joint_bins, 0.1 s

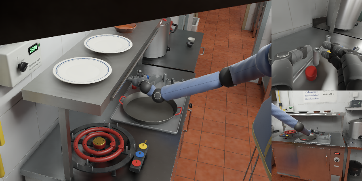R joints 8 53 -26 72 46 -55 148, 706 -989 72, 33 -91 -25, -94 -34 0, 29, tips 0 -26 176, 15 25 178, -15 25 178. Torso joints 938. Base. Camera 579 856 1070, 5 -86 -51, -99 -10 5

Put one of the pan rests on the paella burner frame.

129 128 125 125 127 129 131 48 128 128 128 128 128 128 128 128 128 128 128 128 128
